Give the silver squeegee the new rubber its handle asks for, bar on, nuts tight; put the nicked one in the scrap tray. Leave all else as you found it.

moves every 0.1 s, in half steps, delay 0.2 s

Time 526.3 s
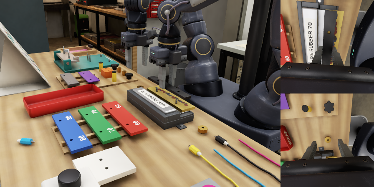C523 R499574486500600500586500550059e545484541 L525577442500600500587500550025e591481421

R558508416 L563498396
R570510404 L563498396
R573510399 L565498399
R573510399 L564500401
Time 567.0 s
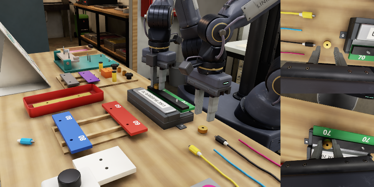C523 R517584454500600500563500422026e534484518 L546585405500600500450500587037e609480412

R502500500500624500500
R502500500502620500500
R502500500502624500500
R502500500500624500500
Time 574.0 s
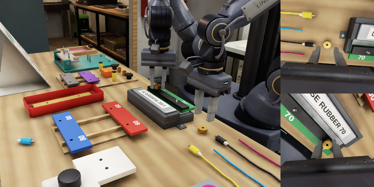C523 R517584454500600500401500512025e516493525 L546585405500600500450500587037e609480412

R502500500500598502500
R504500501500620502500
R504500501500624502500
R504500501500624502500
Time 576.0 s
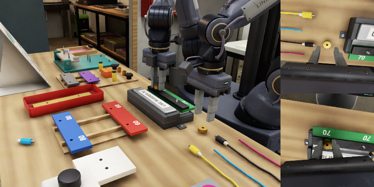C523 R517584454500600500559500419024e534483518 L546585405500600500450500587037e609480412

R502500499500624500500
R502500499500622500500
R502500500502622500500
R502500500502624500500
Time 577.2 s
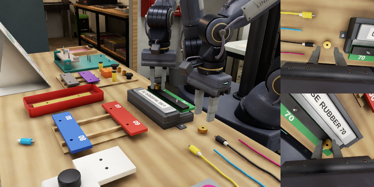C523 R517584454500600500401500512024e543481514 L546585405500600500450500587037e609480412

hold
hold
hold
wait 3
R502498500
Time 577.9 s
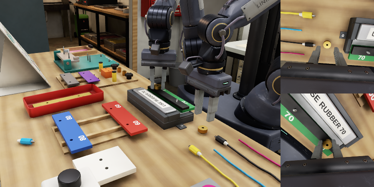C523 R517584454500600500401500512031e543481514 L546585405500600500450500587037e609480412

R502498500500488500500 L501502502
R502498500500446500500 L502512500
R501500502500402500500 L502524500
R501500502500380500500 L501530502
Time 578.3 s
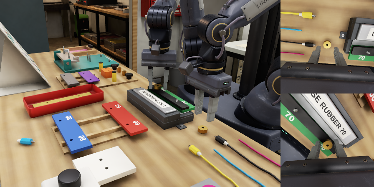C523 R518584454500600500400500509038e543481513 L546585405500600500450500587037e609480412

R501498502500378500500 L501530502
R502498500500376500500 L504530501
R502498500500378500500 L504530501
R502500500500378500500 L502524500
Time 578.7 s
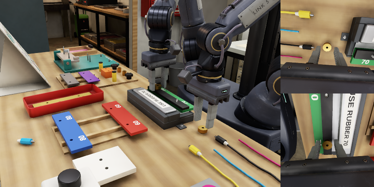C523 R518584454500600500417500445038e539482515 L546590405500600500450500587037e604480414

R502500500500376500500 L500514500
R502500500500378500500 L501506502
R501498502500376500500
R501498502500376500500
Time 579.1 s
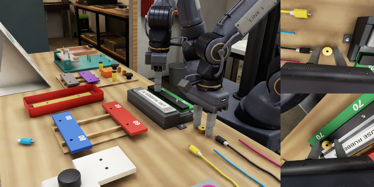C523 R518584454500600500502500400038e536483517 L546596405500600500450500587037e599480415

R502498500500376498500
R502500500500376498500
R502500500500376500500
R502500500500376500500
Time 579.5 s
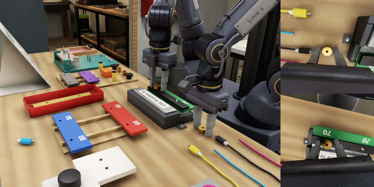C523 R518584454500600500580500440038e533484518 L547596405500600500450500587037e599480415

R502498500500376500500
R501498502500380500500
R501498502500378500500
R502500500498376500500
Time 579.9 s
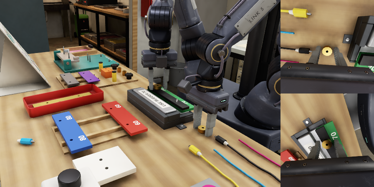C523 R518584454500600500597500525038e530485520 L547596405500600500450500587037e599480415

R500500500498376500500
R500500500500376500500
R502498500500376500500
R502498500500378500500e475514510
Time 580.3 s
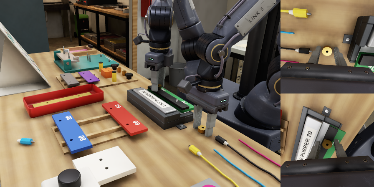C523 R518584454500600500541500591038e527487521 L547596405500600500450500587037e599480415

R501500502500378500500
R501500502500378500500
R502498500500376500500
R502498500498380500500
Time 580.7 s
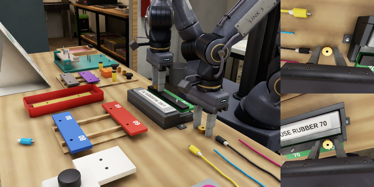C523 R518584454500600500455500589038e522489523 L547596405500600500450500587037e599480415

R500500500498386500500
R501500502500432500500
hold
hold
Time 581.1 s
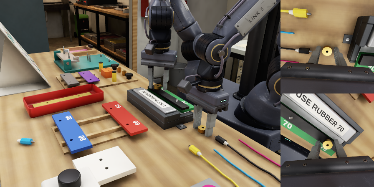C523 R518584454500600500405500531038e517492525 L547596405500600500450500587037e599480415

R502500500500500500462 L502500500500500500463
hold
hold
R502498500
hold
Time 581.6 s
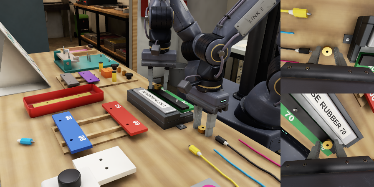C523 R518584454500600500401500511038e516493525 L547596405500600500450500587037e599480415

hold
hold
R502498500500532500500
R502498500500580500500
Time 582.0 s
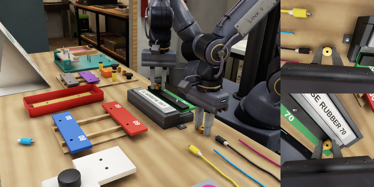C523 R518584454500600500401500512024e516493525 L547596405500600500450500587024e599480415

R502498500500612500500
R502498500500624500500
R502498500500622500500
R502498500500624500500
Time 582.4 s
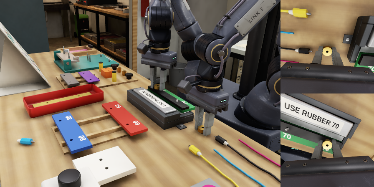C523 R517584454500600500418500557024e519491524 L547596405500600500450500587024e599480415

R502498500500622500500
R502498500500622500500
R502498499500622500500
R502498499500622500500
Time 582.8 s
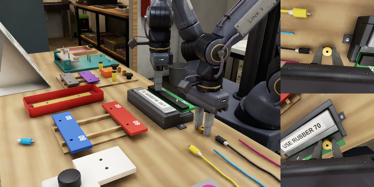C523 R517584454500600500504500600024e524488523 L547596405500600500450500587024e599480415

R502498499500626500500
R502498499502622500500
R502498499502620500500
R502498499500626500500
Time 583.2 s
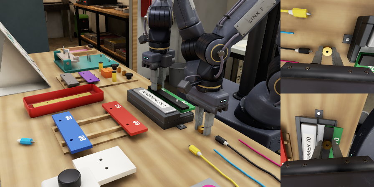C523 R517584454500600500580500559024e528486521 L547596405500600500450500587024e599480415

R502498499500624500500
R502498499500624500500
R502498499500622500500
R502498499500624500500
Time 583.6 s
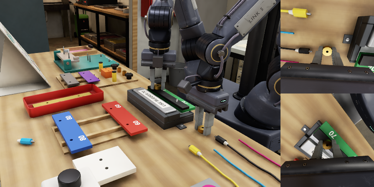C523 R517584454500600500597500474024e531485519 L547596405500600500450500587024e599480415

R502498499500622500500
R502498499500622500500
R502498500500626500500
R502498500500622500500
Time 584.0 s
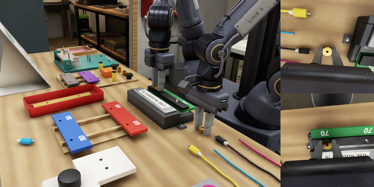C523 R518584454500600500540500408024e534483518 L547596405500600500450500587024e599480415

R502498500502624500500
R502498500502624500500
R502498500500622500500
R502498500500624500500
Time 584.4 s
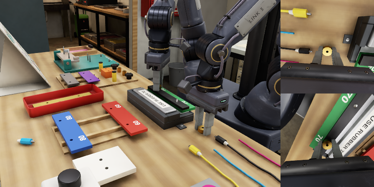C523 R518584454500600500454500411024e538482516 L547596405500600500450500587024e599480415

R502498500502622500500
R502498500502624500500
R502498500500596500500
R502498500500550500500
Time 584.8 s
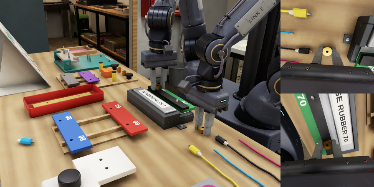C523 R518584454500600500402500479024e541481514 L547596405500600500450500587024e599480415

R501498502500516500500 L500498500
hold
hold
R501498502500514500500
